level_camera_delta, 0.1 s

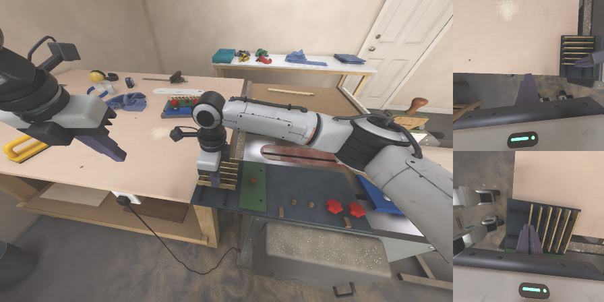R -35 414 283, -1 100 0, 16 0 99, 3. L -260 261 255, 0 95 31, 100 0 0, 0. Base. Head 0 44. Camera 1374, 0 69 72, 100 0 0

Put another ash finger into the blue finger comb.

R508474501500501500498 L500500500500500500501 B500500500 E500500
